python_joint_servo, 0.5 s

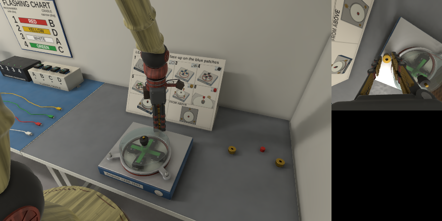R joints -13 14 39 95 0 32 -119, 531 121 873, -1 0 -100, -74 -67 0, 32. Torso joints 234. Base. Camera 66 -241 1393, 65 45 -61, 56 -83 -3
arm.servo_j([-0.235, 0.253, 0.673, 1.662, 0.006, 0.554, -2.078])
arm.gripper.move(0.032)
torso.move(0.234)
base.move(0.000, 0.000, 0.000)

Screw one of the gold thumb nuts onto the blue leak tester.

arm.servo_j([-0.238, 0.244, 0.678, 1.669, -0.001, 0.543, -2.919])
arm.gripper.move(0.033)
